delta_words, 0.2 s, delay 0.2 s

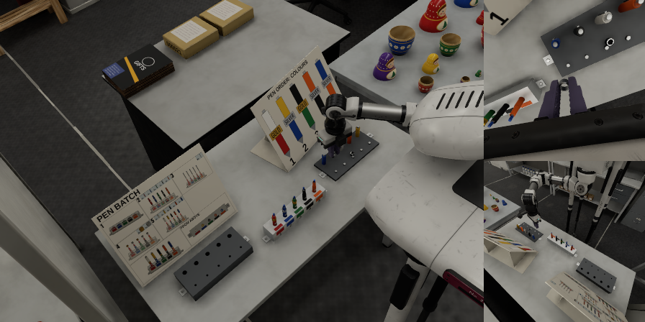R 170 1235 1030, 0 100 1, 88 -1 48, 14. Base. Camera 1362, -10 77 63, 99 13 0

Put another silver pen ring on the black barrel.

R left 63 up 24 near 73 tipaway 0 close 14
